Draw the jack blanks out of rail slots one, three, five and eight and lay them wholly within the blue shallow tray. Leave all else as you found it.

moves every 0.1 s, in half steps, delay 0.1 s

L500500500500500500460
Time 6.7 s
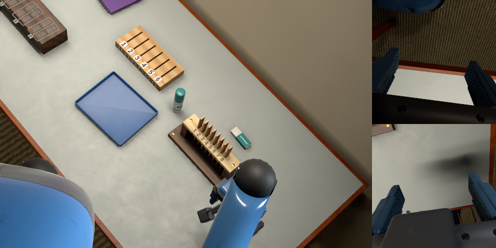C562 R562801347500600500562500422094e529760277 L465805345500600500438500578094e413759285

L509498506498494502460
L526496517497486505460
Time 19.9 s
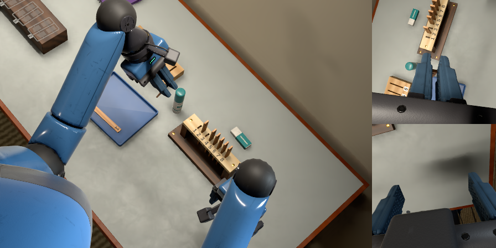C562 R562801347500600500562500422094e529760277 L523776411548587488438524425012e463762356

L428592539511504547500
L434594536503504546500
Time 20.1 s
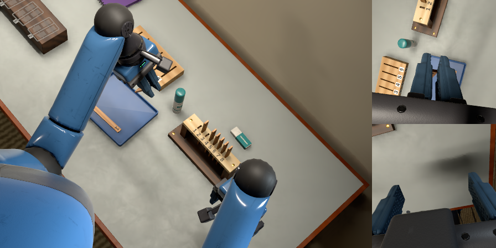C562 R562801347500600500562500422094e529760277 L513788416529596493433515427012e462763355

L437594533498504543500
L442586528505502534500
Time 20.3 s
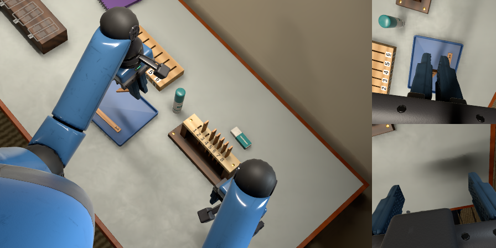C562 R562801347500600500562500422094e529760277 L506799420513599492430503428012e462762356

L452572524513500524500
L466550515513500516500
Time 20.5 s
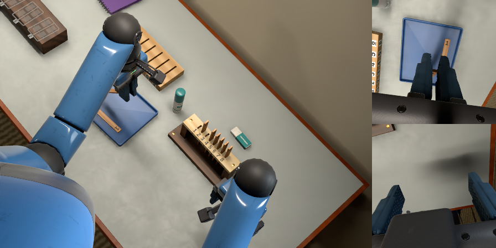C562 R562801348500600500562500422094e529760277 L502805422506600494430500428012e462762356

L479530508508500509500
L491516504505500503500
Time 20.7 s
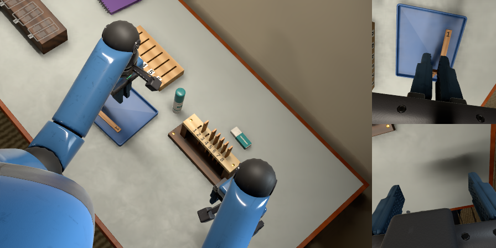C562 R562801347500600500562500422094e529760277 L498810424501600499430500428012e461763354

L496506501
hold
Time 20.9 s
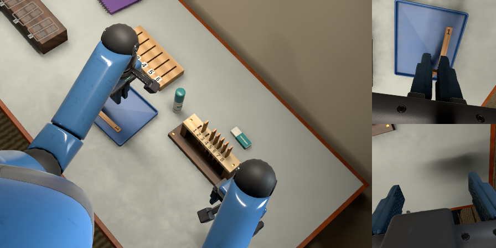C562 R562801347500600500562500422094e529760277 L498811424500600500431500428012e461763354

hold
L502516500500500500508
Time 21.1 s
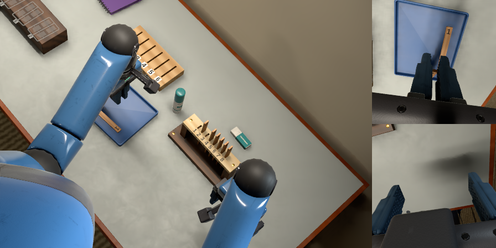C562 R562801347500600500562500422094e529760277 L498811424500600500430500428012e461763354

L503532495
L513544485
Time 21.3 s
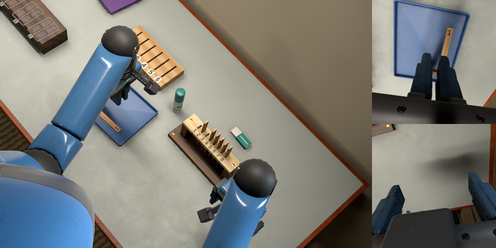C562 R562801347500600500562500422094e529760277 L498814423500600500431500428012e461763353

L524550475
L526556475
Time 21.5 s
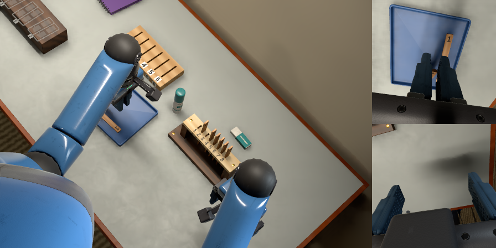C562 R562801347500600500562500422094e529760277 L501820421500600500430500428013e461764351

L522558477
L515552485
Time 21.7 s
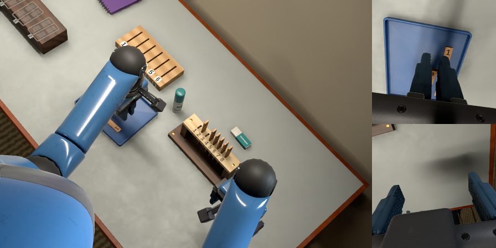C562 R562801347500600500562500422094e529760277 L504827418500600500430500428013e462764350

L510546490
L505536495
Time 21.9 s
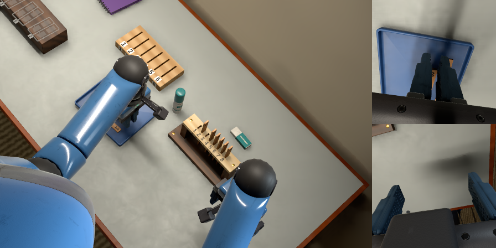C562 R562801347500600500562500422094e529760277 L505832417500600500430500428013e462764350

L502522498500500500510
L500510500500500500505
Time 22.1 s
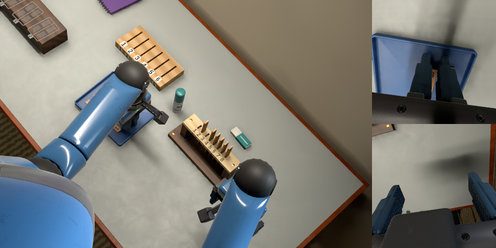C562 R562801347500600500562500422094e529760277 L505835417500600500430500428012e462764350

hold
hold
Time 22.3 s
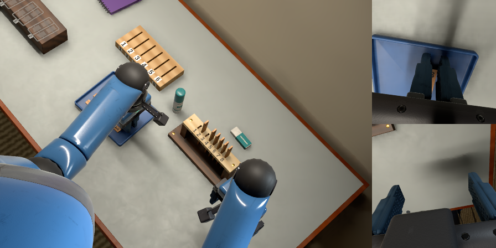C562 R562801347500600500562500422094e529760277 L505835417500600500430500428018e463764350

L500498500
hold
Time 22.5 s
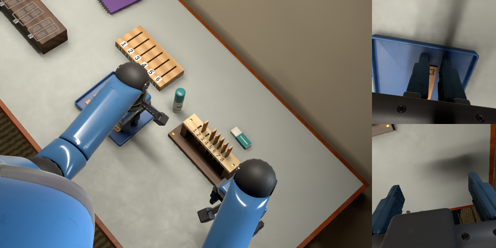C562 R562801347500600500562500422094e529760277 L505835417500600500430500428018e462764350

hold
hold
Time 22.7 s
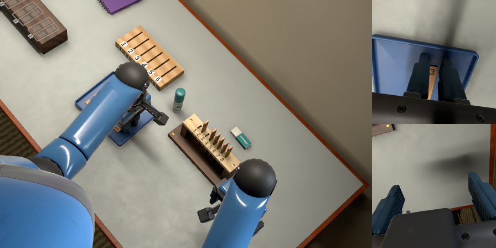C562 R562801347500600500562500422094e529760277 L505835417500600500430500428018e462764350

hold
L500482500498500498500
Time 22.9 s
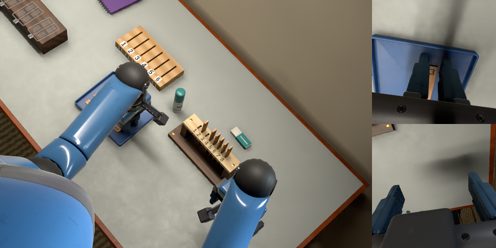C562 R562801347500600500562500422094e529760277 L505835417500600500430500428018e462764350

L502462500495500497500
L517438493490502490500
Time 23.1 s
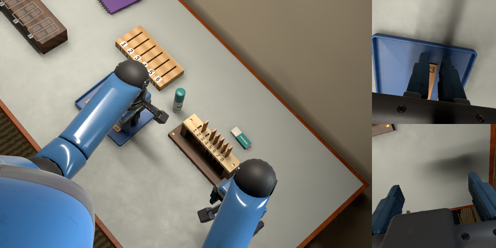C562 R562801347500600500562500422094e529760277 L505831417501600499430500428018e462764350

L536418485482502481512
L553412479477502478500
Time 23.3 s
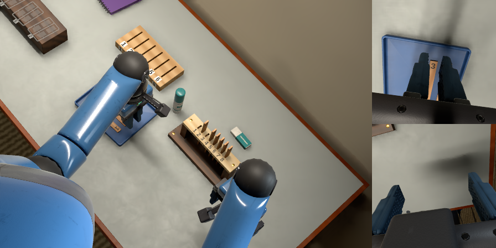C562 R562801347500600500562500422094e529760277 L508825416506600494430500429018e462764351

L562416475475504474500
L568420474472504473500
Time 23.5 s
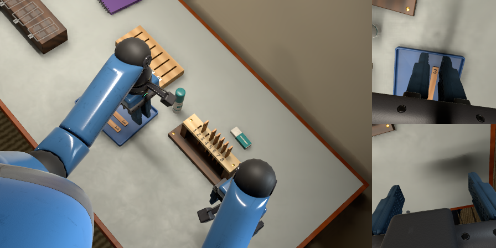C562 R562801347500600500562500422094e529760277 L514815413515598486429500429018e463763353

L570424474473504475500
L578430470473504475500
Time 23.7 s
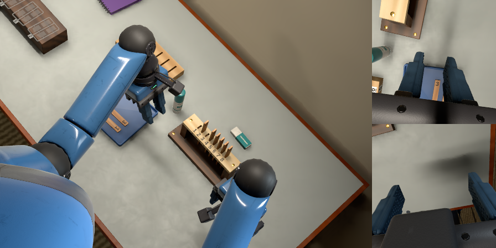C562 R562801347500600500562500422094e529760277 L522806411524594476428500430030e465761356

L585438467473504475500
L593454463473504475500
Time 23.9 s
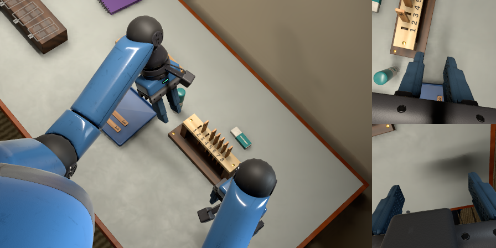C562 R562801347500600500562500422094e529760277 L533797407534587464427500432030e470757361

L600472462475504476500
L600490462478504480500
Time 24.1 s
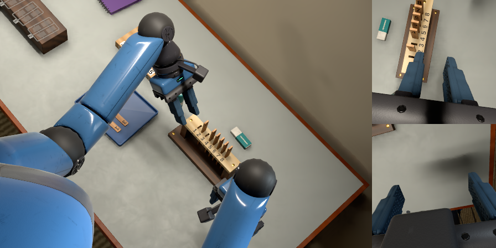C562 R562801347500600500562500422094e529760277 L544794402541580455426500433030e474754364

L593506465480504483500
L562528475487502488500
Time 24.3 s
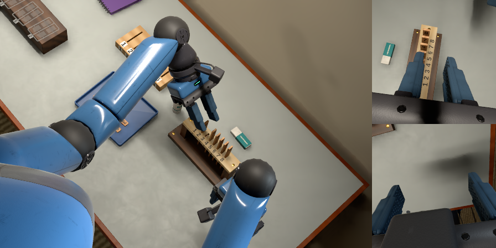C562 R562801347500600500562500422094e529760277 L554795398544573448425500434030e479751366

L532542488
L511540496
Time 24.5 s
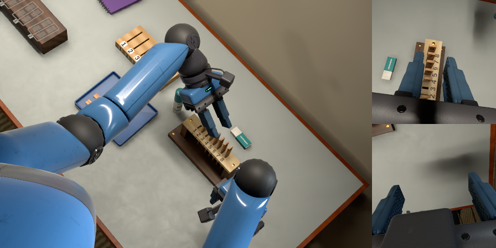C562 R562801347500600500562500422094e529760277 L558798397546571447424500435030e480750366

L502528500
L498516500
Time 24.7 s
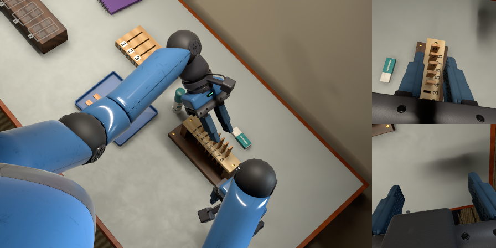C562 R562801347500600500562500422094e529760277 L559802397546571447424500435030e481749367

L498506500500500500500
hold
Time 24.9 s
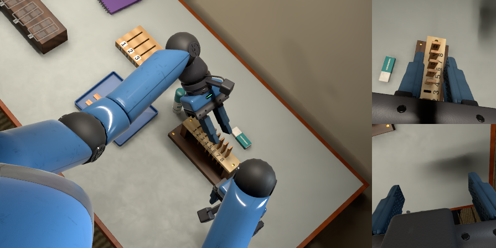C562 R562801347500600500562500422094e529760277 L558803397546571447424500434030e481748367

L500500500500500500470
hold
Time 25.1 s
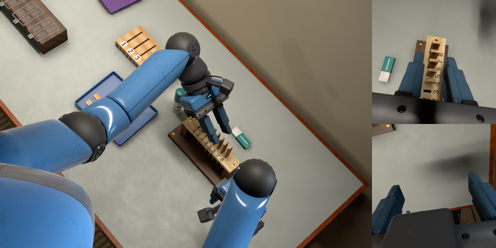C562 R562801347500600500562500422094e529760277 L558804397546571447424500435030e482748367

hold
hold
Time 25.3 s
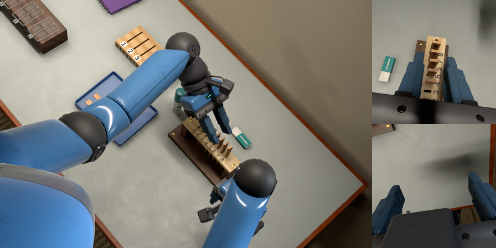C562 R562801347500600500562500422094e529760277 L558804397546571447424500435027e482748367

hold
hold
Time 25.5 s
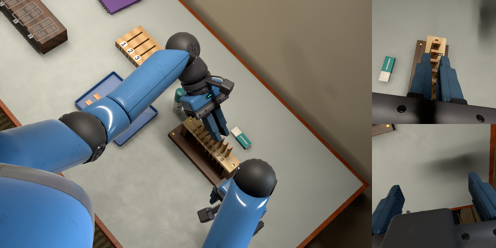C562 R562801347500600500562500422094e529760277 L558804397546571447424500434012e482748367

hold
hold
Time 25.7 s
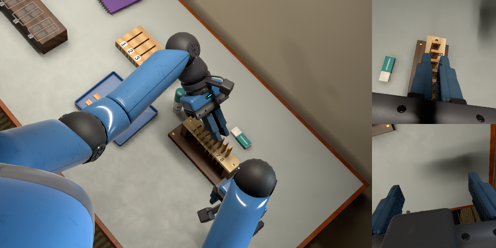C562 R562801347500600500562500422094e529760277 L558804397546571447424500434012e482748367

L500482500
L500464500
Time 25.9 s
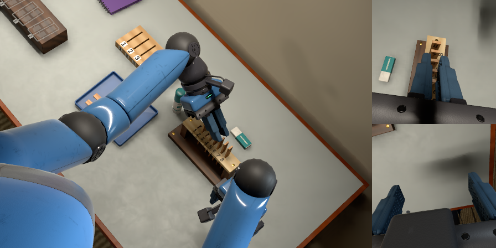C562 R562801347500600500562500422094e529760277 L558802397546571447424500434012e481749367

L500442498
L500424498
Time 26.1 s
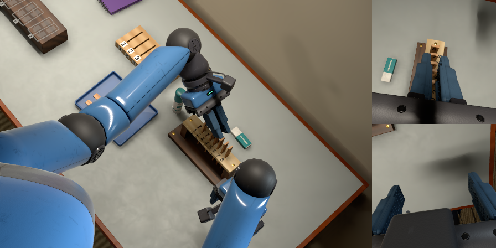C562 R562801347500600500562500422094e529760277 L558796397546571447425500434012e481749366

L500414500
L500408500
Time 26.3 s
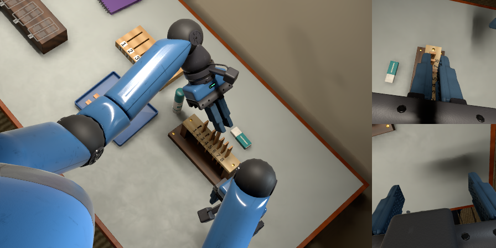C562 R562801347500600500562500422094e529760277 L558789397546571447425500434012e481750366

L500402500
L496404501500500500500
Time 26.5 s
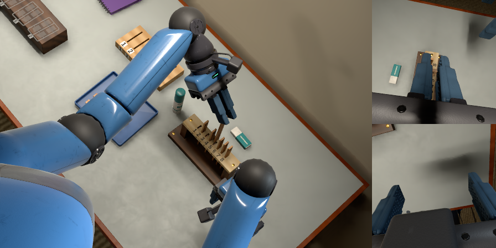C562 R562801347500600500562500422094e529760277 L558779397546571447425500434012e481749366

L476432513508494498500
L450470526516486499500
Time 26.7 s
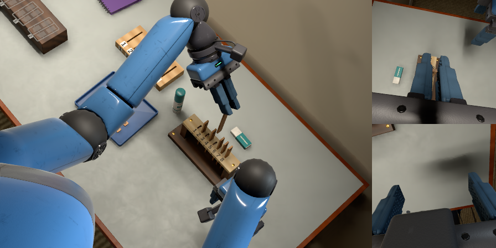C562 R562801347500600500562500422094e529760277 L556767398548573450426503433012e481748368

L430512536523486504500
L419540545526488509500
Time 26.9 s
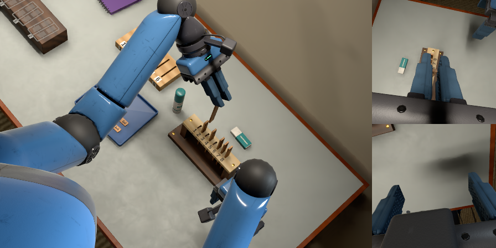C562 R562801347500600500562500422094e529760277 L549768402550577460430508429012e476752366

L416556547527490515500
L418562547526494519500
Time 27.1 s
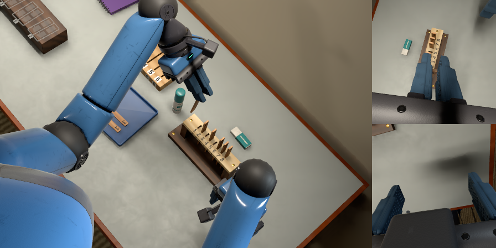C562 R562801347500600500562500422094e529760277 L542772406548581467432511427012e473754364

L421566544523498526500
L425568543520500531500
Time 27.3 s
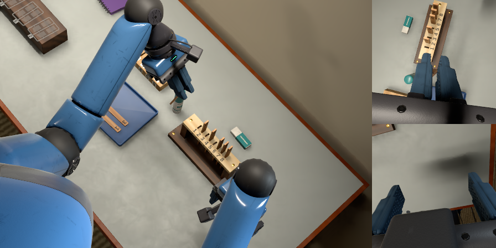C562 R562801347500600500562500422094e529760277 L532779412542588476433513427012e469757362

L431570540513502534500
L432570540509504535500
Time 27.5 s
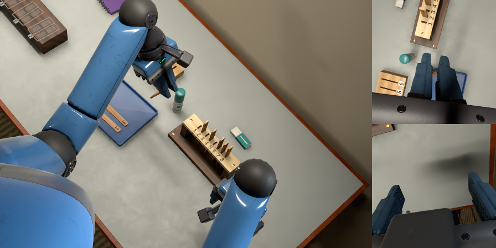C562 R562801347500600500562500422094e529760277 L522789417528594483431507428012e468758362

L432572540512502532500
L434574538518500529500
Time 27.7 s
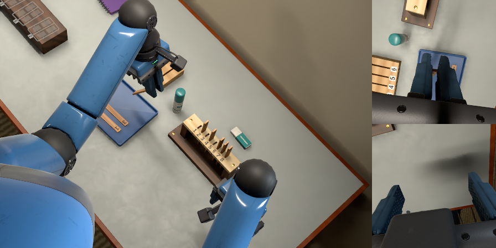C562 R562801347500600500562500422094e529760277 L517795421519597485430502429012e467757362

L439568532519498525500
L449556529518498519500
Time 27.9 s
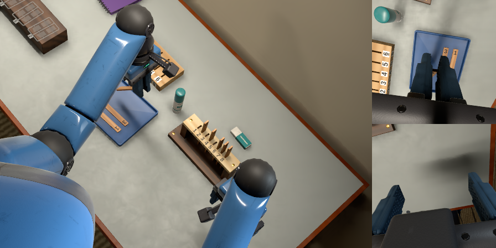C562 R562801348500600500562500422094e529760277 L510803425509599491430500429012e466758361

L465538519513500512500
L480524512508500509500
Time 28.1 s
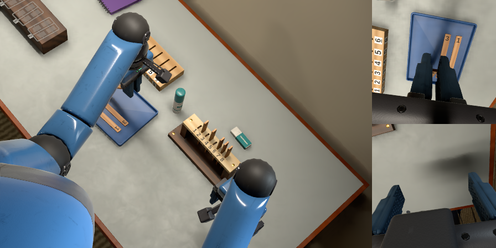C562 R562801347500600500562500422094e529760277 L504808427503600497430500428012e465759360

L491512506
hold
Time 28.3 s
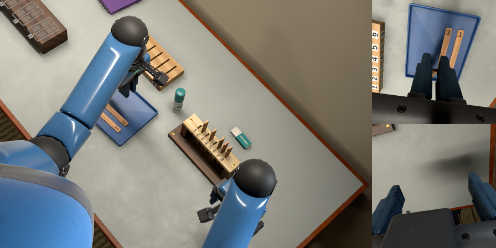C562 R562801347500600500562500422094e529760277 L503811429500600500430500428012e464760359

hold
L502516498500500500508
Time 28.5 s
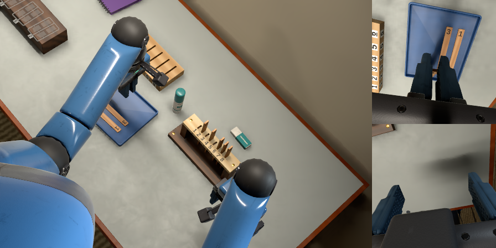C562 R562801347500600500562500422094e529760277 L503811429500600500430500428012e464760359

L503532495
L513544485
